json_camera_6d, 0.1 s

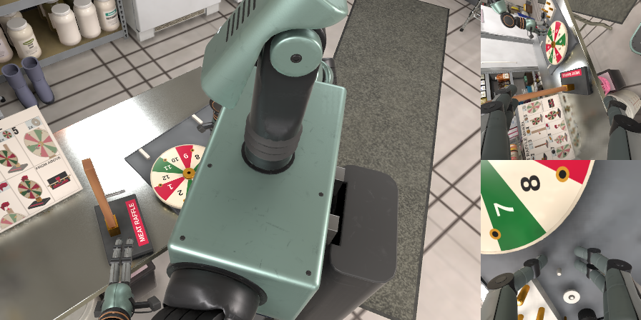R -70 -52 1382, -8 58 81, -40 -76 51, 40, tips 0 -29 145, 12 28 147, -12 28 147. L -254 251 879, -12 -34 93, -2 94 34, 126, tips 0 75 145, 12 -74 147, -12 -74 147. Base. Camera 1127, 8 -58 -81
{"right": {"position": [-0.070, -0.052, 1.382], "rotation": [-0.913, 0.286, -0.290, -0.400, -0.764, 0.506], "gripper": 0.040, "thumb": [0.000, -0.029, 0.145], "index": [0.012, 0.028, 0.147], "middle": [-0.012, 0.028, 0.147]}, "left": {"position": [-0.254, 0.251, 0.879], "rotation": [0.993, -0.024, 0.115, -0.017, 0.939, 0.343], "gripper": 0.126, "thumb": [0.000, 0.075, 0.145], "index": [0.012, -0.074, 0.147], "middle": [-0.012, -0.074, 0.147]}, "base": [0.000, 0.000, 0.000]}

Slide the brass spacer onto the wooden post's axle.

{"right": {"position": [-0.069, -0.059, 1.373], "rotation": [-0.913, 0.286, -0.290, -0.400, -0.764, 0.506], "gripper": 0.040, "thumb": [0.000, -0.029, 0.145], "index": [0.012, 0.028, 0.147], "middle": [-0.012, 0.028, 0.147]}, "left": {"position": [-0.254, 0.251, 0.879], "rotation": [0.993, -0.023, 0.115, -0.017, 0.939, 0.344], "gripper": 0.126, "thumb": [0.000, 0.075, 0.145], "index": [0.012, -0.074, 0.147], "middle": [-0.012, -0.074, 0.147]}, "base": [0.000, 0.000, 0.000]}
